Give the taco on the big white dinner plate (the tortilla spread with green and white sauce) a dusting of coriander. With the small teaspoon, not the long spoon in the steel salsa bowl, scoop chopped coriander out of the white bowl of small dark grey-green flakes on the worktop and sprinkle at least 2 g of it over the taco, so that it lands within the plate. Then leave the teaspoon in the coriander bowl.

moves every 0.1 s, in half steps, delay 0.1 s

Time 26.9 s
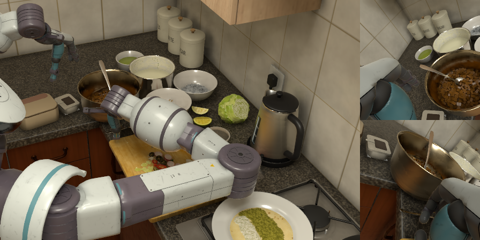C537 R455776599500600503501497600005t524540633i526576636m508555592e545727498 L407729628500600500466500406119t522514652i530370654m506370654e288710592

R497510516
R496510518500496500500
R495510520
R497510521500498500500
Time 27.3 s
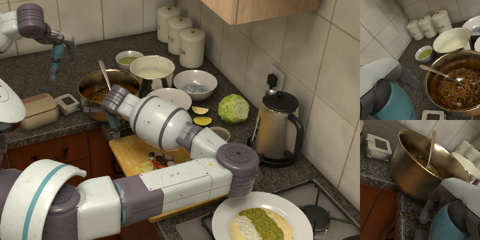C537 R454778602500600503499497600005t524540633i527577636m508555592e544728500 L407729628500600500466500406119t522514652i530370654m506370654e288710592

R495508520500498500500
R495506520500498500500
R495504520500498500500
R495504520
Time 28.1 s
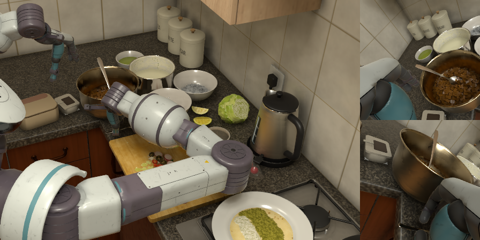C537 R452780610500600504497496600005t524540633i527576635m508555592e541730506 L407729628500600500466500406119t522514652i530370654m506370654e288710592

R498516508i499501499
R499520502
R500520500
R500518500
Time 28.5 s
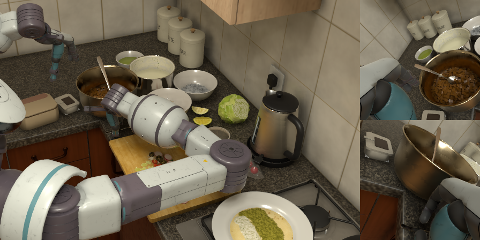C537 R452784611500600503496497600005t524540633i526577635m508555592e541731507 L407729628500600500466500406119t522514652i530370654m506370654e288711592

hold
R500504500i500501501
Ri499501501
Rt500500501
Rt500501501i500500501
Rt500504501i500496501
hold
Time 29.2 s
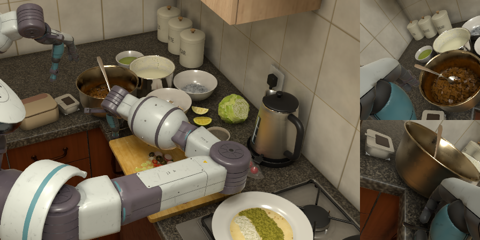C537 R452785611500600503496497600005t524540633i526577635m508555592e540732507 L407729628500600500466500406119t522514652i530370654m506370654e288711592

Rt500504500i501495500
Rt500504500i501495500
Ri501495500
Rt500503500i500496501
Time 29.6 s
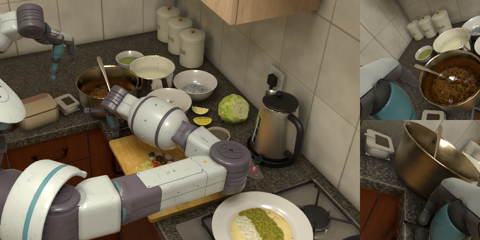C537 R451785611500600503496497600000t524545633i527571635m508555592e540732507 L407729628500600500466500406119t522514652i530370654m506370654e288711592

Rt500499500i499500500
Rt500501499i500499499
Rt501502498i501498499m500500497
Rm500499496
R500498500t500503499
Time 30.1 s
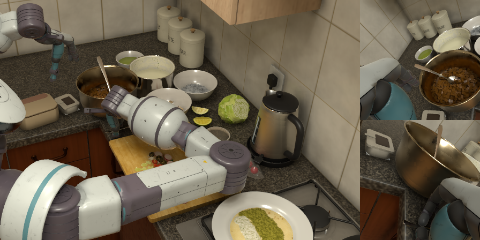C537 R452785611500600503496497600000t524546633i528569635m508555591e540732507 L407729628500600500466500406119t522514652i530370654m506370654e288711592

R500490500m500500496
R500482500i500497499
R501478498m500501497
R501472498
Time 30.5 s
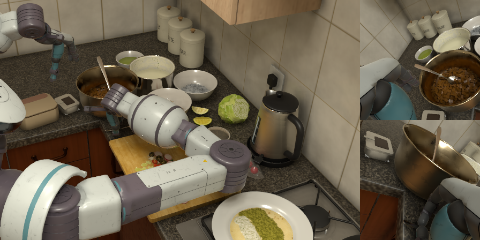C537 R452783611500600503496497600000t524547632i528568635m508554586e540731507 L407729628500600500466500406119t522514652i530370654m506370654e288711592

R502462496e503478499
R503448493500506500500e506468496
R507434490500512500500e502464501
R509424486500518500500e502462501
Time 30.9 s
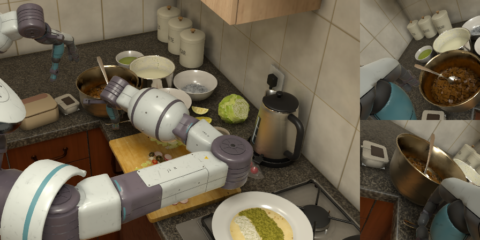C537 R452772610500600503501497600000t524547632i528568635m508555585e541725507 L407729628500600500466500406119t522514652i530370654m506370654e288711592

R511420486500522500500e497458505
R510428489498524499500e495460511
R510444494498522499500e491468514
R505468498499514497500
